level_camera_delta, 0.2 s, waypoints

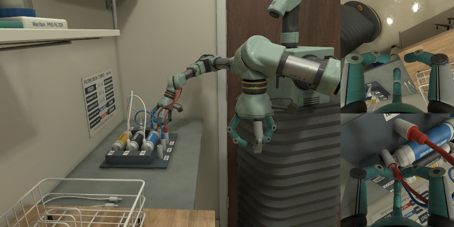R -92 456 1442, -43 87 -24, -75 -50 -44, 21, tips 0 -18 131, 17 9 131, -16 10 131. L 199 300 695, 0 100 1, -6 1 -100, 32, tips 0 24 133, 21 -13 132, -21 -13 133. Base. Camera 552, -2 27 96, 100 6 0

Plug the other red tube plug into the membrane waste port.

R501490498513500476501t500499501i500501502m499500501 L500500500t500500500i500500501m500500500 B501500500
